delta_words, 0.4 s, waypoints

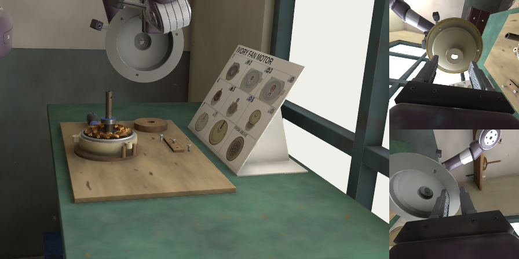R -106 58 1196, -29 2 96, -2 -100 2, 27. L -136 136 1294, 29 0 -96, -2 100 -1, 70. Base. Camera 1238, 2 27 96, 100 -6 0

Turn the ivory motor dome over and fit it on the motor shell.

R up 1 away 1 tipaway 1 close 27 L right 14 down 1 near 50 ccw 1
